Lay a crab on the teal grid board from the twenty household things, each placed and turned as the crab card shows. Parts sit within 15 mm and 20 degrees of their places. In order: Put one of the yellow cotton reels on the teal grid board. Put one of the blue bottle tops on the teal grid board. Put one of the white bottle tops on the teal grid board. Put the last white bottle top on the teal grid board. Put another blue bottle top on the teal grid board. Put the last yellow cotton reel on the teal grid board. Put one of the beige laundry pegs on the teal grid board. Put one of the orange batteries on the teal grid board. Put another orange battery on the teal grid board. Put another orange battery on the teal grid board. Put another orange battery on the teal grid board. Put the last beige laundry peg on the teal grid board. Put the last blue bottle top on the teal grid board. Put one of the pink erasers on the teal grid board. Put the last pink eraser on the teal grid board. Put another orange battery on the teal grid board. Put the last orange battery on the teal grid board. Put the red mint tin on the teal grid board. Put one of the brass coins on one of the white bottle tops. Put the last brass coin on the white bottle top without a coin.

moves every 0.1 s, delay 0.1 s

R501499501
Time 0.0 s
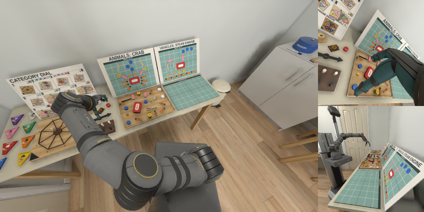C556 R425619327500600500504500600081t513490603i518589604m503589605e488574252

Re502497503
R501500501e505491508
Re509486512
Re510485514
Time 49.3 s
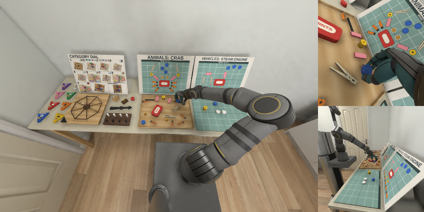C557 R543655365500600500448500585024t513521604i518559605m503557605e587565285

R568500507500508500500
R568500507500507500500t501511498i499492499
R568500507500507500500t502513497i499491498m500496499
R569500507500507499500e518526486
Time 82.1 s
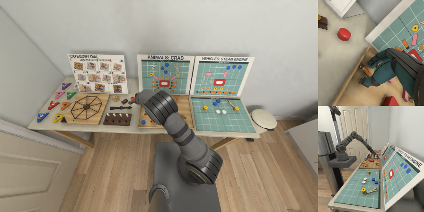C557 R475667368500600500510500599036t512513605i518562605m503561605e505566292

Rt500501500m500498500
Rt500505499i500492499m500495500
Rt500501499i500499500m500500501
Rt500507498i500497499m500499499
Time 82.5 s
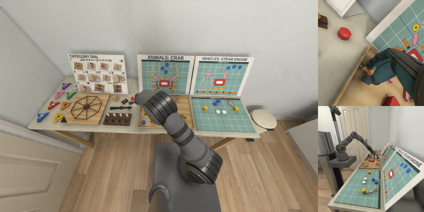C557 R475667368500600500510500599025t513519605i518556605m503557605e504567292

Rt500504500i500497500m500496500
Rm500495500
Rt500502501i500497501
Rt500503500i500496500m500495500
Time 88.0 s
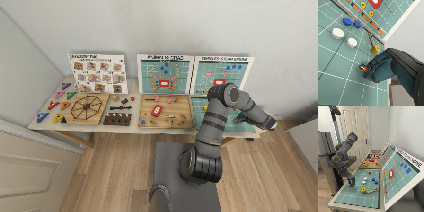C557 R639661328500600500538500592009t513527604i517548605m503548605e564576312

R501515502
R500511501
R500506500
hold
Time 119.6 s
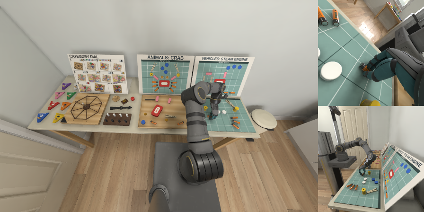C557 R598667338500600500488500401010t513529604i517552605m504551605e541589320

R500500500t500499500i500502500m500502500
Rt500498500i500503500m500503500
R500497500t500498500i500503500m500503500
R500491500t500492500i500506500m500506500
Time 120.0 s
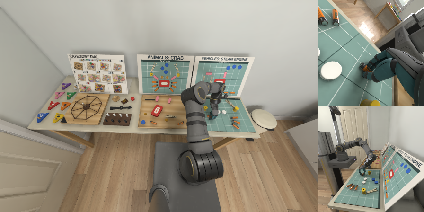C557 R598667338500600500488500401014t513527605i517554606m504554606e541589320

R499482500t500493500i500504500m500504500
R492472500t500495500m500503500
R483465500
R469465501
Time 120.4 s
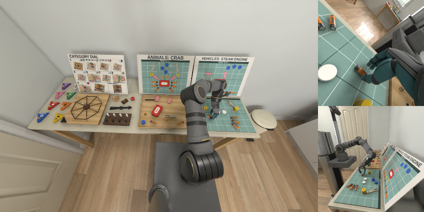C557 R596660338500600500488500401025t513520605i517558606m504558606e540586319

R456471500
R446482500499501500500
R441491500
R439498501
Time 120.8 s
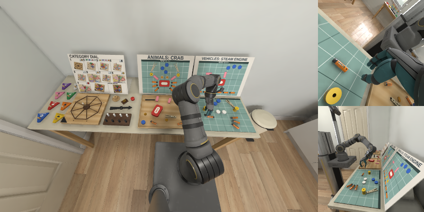C557 R580651338501600500488501401026t513520605i517558606m504558606e530577314

R439500501500501501500
R438500501
R438500500
R439499501
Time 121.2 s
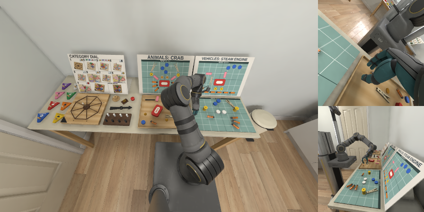C557 R558650339500600501487501401026t513520605i517558606m504558606e518572307

R439500500499501501500e476498483
R441502501
R444505501
R455508501500501500500
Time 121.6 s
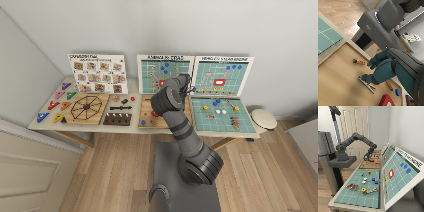C557 R537651339500600500486500401026t513520605i517558606m504558606e510571301

R468510500
R483508500
hold
hold
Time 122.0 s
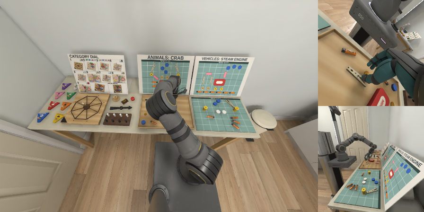C557 R526654339501600500485500401026t513520605i517558606m504558606e505573299

R501500500
hold
R501501500
R501510500
R501521500
R501528500
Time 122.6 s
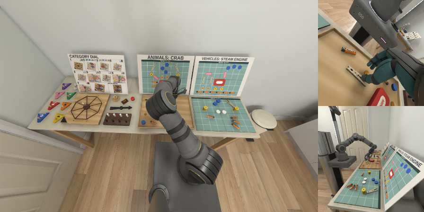C557 R526655339500600500485500401026t513520605i517558606m504558606e505573299

R501529500
R501523500
R501517500
R501509500
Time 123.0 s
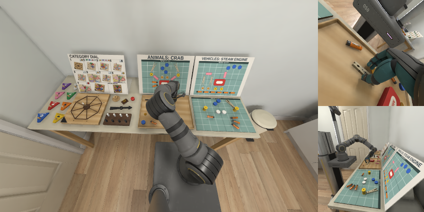C557 R526665339500600500485500401026t513520605i517558606m504558606e505578302

hold
hold
hold
Rt500507500i500494500m500494500
hold
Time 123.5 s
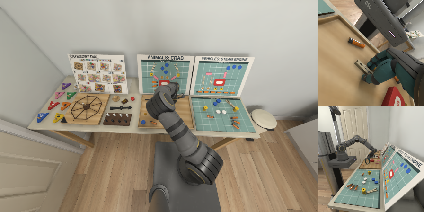C557 R526667339500600500485500401026t513520605i517558606m504558606e505579303

Ri500494500m500494500
Rt500506500i500494500m500494500
Rt500505500i500494500m500494500
Rt500500499m500499500
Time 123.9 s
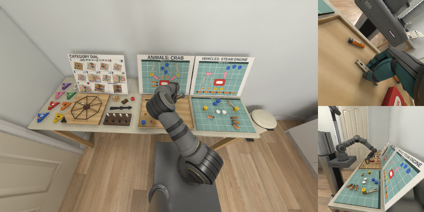C557 R526667339500600500485500401013t513527605i517552606m504552606e505579303

Rt500506497i500496498m500498498
Rt501513496i500493497m500497498
R501495500t502518494i500492496m500495497
R501487501500501500500t502516495
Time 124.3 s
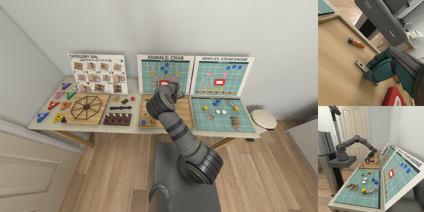C557 R526667339500600500485500401011t513527604i517550605m504551605e505579303

R506476503500505500500i499491497
R514467506500512500500
R525465510500519500500
R534471514500526500500
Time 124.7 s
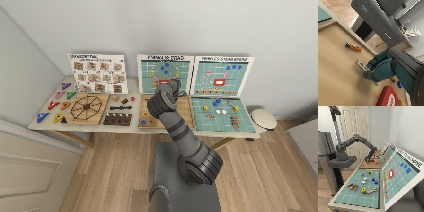C557 R527660340500600500480500402010t513528604i517550605m503551605e506576302

R538481516500529501500e525501518
R540491517500531501500
R540497517500532500500
R540500517500532500500
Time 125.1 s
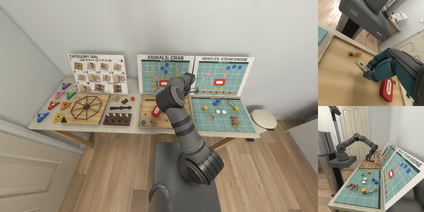C557 R539652345500600500449500414010t513528604i517550606m503551605e515575307

R540500517500532500500
R540500517500531500500
R540500517500531500500
R540500517500532500500
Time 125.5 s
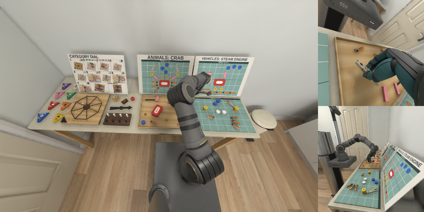C557 R554652351500600500419500441010t513528604i517550606m503551605e526577313

R540500517501532500500
R540499517501532500500
R540500517501531500500
R539499517500532500500
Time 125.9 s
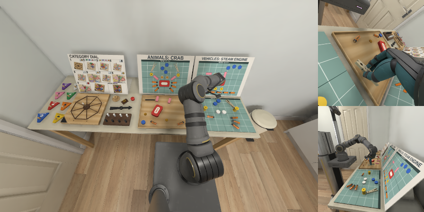C557 R568652357500600500403500476010t513528604i517550606m503551605e538580317

R539500517500532500500
R539502517500532499500
R540506517501531499500
R539513516501531499500
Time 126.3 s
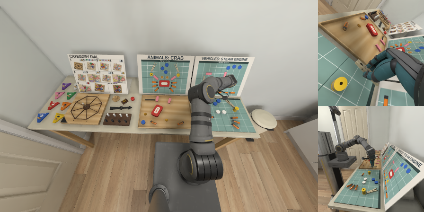C557 R581652363500600499401500515009t513528604i517550606m503551605e548582318

R534519514501527500500
R524525510501520500500t500515495i500490496
R514522506501511500500
R506514503500505499500
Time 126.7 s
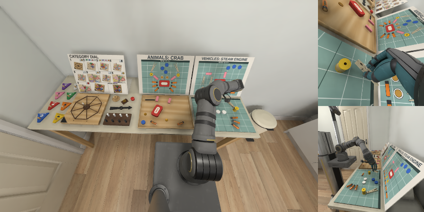C557 R594658368499600500412500547009t513528604i517550605m503551605e556587319

hold
hold
hold
R500506500
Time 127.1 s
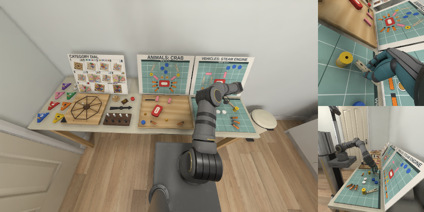C557 R595662369500600500414500551009t512528604i517550605m503551605e557589319

R500513500501499500500
R500515500
R500511500
R500505500500500500500
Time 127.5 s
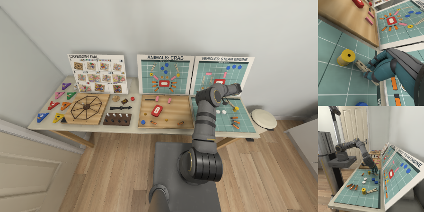C557 R595665369500600500413500550009t512528604i517550605m503551605e558591319

hold
hold
hold
hold
hold
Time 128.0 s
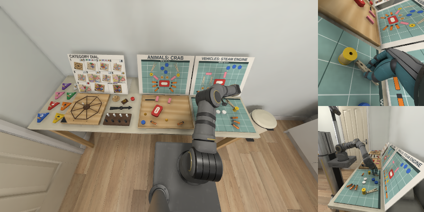C557 R595667369500600500413500550009t512528604i517550605m503551605e558591319

Re505494497
R500500500t501508498i500495499m500497500
Rt501500500i500500501m500499500
Rt500499500i500501500m500501500
Rt500499500i500502500m500502500
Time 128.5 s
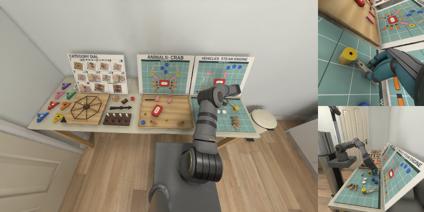C557 R595666369500600500413500550011t512527605i517550606m503551606e559589319

R500500500t500499499i500503499m500503499
R500499500t500498500i500503500m500503500
R500493500t500491500i500509500m500508500
R499485500t500488500i500513500m500512500
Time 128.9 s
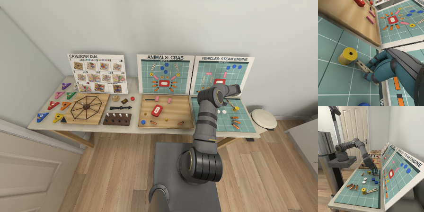C557 R595666369500600500413500550015t512526604i517553605m503554605e559589319

R494473499500502500500i500511500m500510500
R486463498500505500500
R472461496500509500500
R456467494500513500500
